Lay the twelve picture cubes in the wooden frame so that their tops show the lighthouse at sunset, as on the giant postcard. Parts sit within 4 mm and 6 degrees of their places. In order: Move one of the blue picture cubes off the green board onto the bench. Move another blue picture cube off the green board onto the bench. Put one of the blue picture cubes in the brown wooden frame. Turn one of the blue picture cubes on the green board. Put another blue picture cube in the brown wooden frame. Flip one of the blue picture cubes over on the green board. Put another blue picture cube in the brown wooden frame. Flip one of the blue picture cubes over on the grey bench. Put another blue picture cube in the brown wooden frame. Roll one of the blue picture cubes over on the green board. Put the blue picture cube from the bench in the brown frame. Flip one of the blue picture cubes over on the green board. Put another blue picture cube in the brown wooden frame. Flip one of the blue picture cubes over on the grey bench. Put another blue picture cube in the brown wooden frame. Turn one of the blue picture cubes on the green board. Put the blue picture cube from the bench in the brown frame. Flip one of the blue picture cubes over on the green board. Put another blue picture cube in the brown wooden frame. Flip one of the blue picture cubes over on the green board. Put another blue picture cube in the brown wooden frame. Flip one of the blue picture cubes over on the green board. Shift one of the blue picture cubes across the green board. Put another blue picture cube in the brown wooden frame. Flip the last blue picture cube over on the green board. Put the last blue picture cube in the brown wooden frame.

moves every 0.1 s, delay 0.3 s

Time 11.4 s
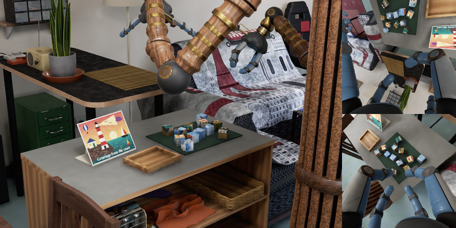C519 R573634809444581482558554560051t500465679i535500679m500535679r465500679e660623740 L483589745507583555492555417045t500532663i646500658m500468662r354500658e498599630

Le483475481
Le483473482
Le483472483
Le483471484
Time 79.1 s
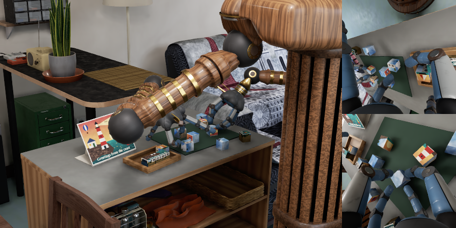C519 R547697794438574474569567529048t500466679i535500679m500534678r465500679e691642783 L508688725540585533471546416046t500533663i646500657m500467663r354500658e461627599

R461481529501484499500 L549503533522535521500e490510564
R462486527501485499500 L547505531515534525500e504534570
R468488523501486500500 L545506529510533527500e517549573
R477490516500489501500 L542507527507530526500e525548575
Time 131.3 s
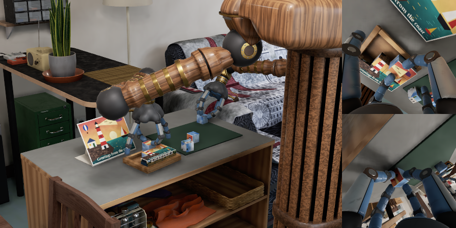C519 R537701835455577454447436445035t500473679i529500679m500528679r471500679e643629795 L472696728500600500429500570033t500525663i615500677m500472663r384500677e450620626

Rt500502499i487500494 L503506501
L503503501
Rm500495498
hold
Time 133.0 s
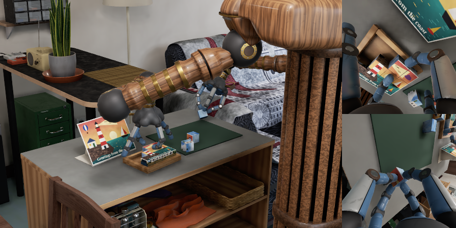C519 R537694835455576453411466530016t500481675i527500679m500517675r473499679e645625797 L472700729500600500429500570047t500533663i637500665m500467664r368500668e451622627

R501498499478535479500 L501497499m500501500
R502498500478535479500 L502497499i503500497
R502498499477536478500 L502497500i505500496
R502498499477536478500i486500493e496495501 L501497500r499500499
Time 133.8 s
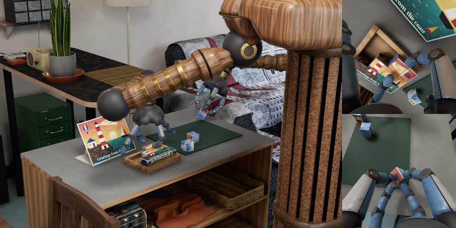C519 R537694835453575452496552585016t500481675i527499679m500517675r473499679e645623798 L472698729500600500429500570046t500533663i644500660m500467663r355500659e451621627

R502512499488519488500i493500497m501500500r507500497 L501497500
R502514499494510494500i499500500m499500500r500500501e488501499 L501497500i502500498
R501510499498504498500t500499500i501500500m500501500r499500500 L504492504502500501500
R502504500t500498500i502500500m500502500r499500500 L510484512506500501500
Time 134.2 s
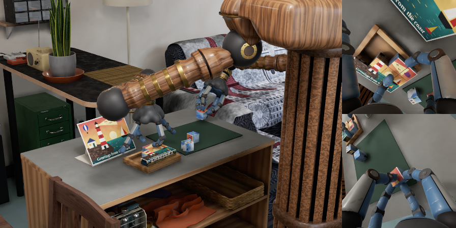C519 R537696835453574452546567558016t500481675i527499679m500517675r473498679e645624798 L472698729500600500429500570046t500533663i644500659m500467663r356500659e451621627

Rt500497500i502500499m500503500r498500499 L517477522512500500500
Rt500496500i503500499m500504500r497500499 L523476532517500499500
Rt500490502i506500500m500511502r493501500 L527476540521501497500
R501499499t500489503m500512503r495501500 L530475546523501495500
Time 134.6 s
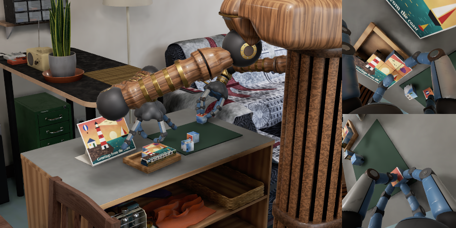C519 R537700835453574452552567553018t500480675i529499679m500518675r471498680e643624797 L474694732499600504429497570046t500533663i644500659m500467663r356500659e450620627

R501495499t500490503m500511503 L531474548524501492500
R501489499m500507502r499501500 L531473549524501489500
R503479495t500497501 L530475548522502486500
R506468488500501500500i500501500m500503501 L531479549518503484500
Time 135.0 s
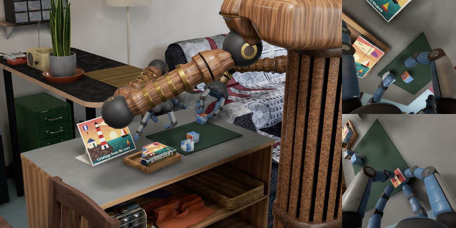C519 R537700835453574452552567553040t500469677i535499679m500529677r465499679e644624797 L487682753505593536429478566046t500533663i644500659m500467663r356500659e454627627

R510467480501503500500e535496505 L530486548511503486500
R514474470501504500500e543501501 L528496546502503490500
R517480463500504501500e544507496 L527504543495503493500
R518484459500504501500e543510493 L525510540489502498500
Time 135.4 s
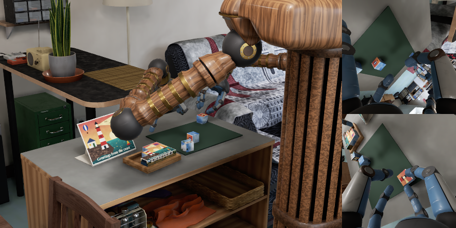C519 R538692833453575453553567553049t500466679i535500679m500534678r465500679e650623799 L498673772522578558426474562046t500533663i644500659m500467663r356500659e460639632

R518486457501504500500e540509491 L523515537486502502500
R518486457501504500500e537508489 L523516536485502504500
R518486457500505501500e534507489 L523517535485501506500e510470575
R518487457500505501500e531506489 L522517535485501507500e515465575
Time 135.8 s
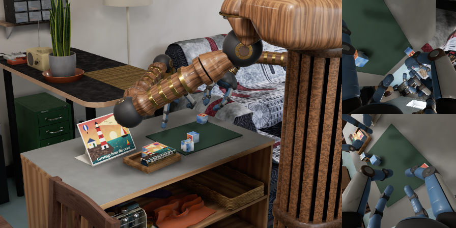C519 R545682816449576459557565551050t500465679i535500679m500535678r465500679e672625798 L511675793532581549427488567046t500533663i644500659m500467663r356500659e460637656

R517488460500504501500e527505489 L522517535485501508500e524468573
R514489465500503500500 L521516534487500509500e533474569
R512491469500503500500 L521517533488500510500
R511491473500502501500 L521516532489500511500
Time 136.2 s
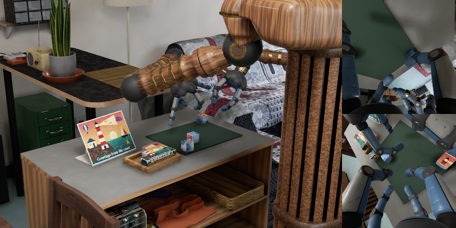C519 R553676798446576465560564547050t500465679i535500679m500535678r465500679e689627793 L520683809526593527429500570046t500533663i644500659m500467663r356500659e463624688

R509493478500502500500 L521516530491500512500
R506495484 L519515528492500512500
R502497490500500500500 L514513522494500510500
L509508515497500507500
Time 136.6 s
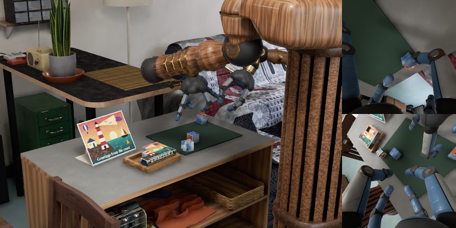C519 R558672786444576468562564545050t500465679i535500679m500535678r465500679e699629788 L529691823513599508429503571046t500533663i644500659m500467663r356500659e480614716

L504504507499500505500
R499499498
hold
hold
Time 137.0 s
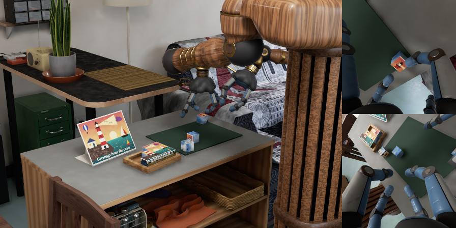C519 R559671783443576469562564544050t500465679i535500679m500535678r465500679e701629787 L534696832501600499429501570046t500533663i644500659m500467663r356500659e500610733

hold
hold
L500500498
L498500498
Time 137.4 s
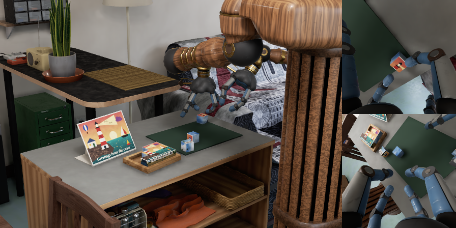C519 R559671783444576469562564544050t500465679i535500679m500535678r465500679e701629787 L534696832499600499429500570046t500533663i644500659m500467663r356500659e502610734

R498499498
hold
hold
L500499498
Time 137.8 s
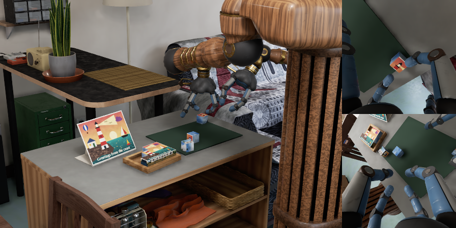C519 R559671783444576469562564544050t500465679i535500679m500535678r465500679e701629787 L534697832499600499429500570046t500533663i644500659m500467663r356500659e502610734

L500500498
L500502498
R499500498 L500505499
L500509499500500499500
R499500498 L500511499t500497500i502500498m500504500r498500498
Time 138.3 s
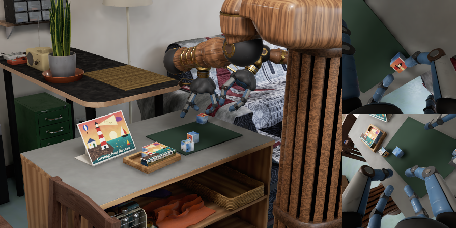C519 R559671783444576469562564544050t500465679i535500679m500535678r465500679e701629787 L534697832499600500429500570046t500533663i644500659m500467663r356500659e501610734

R498500498 L500509498t500492500m500505500
R498500497 L501504498501500500500t500491500m500505500
L500501498m500505500
R499499497 Lt500499499m500501499
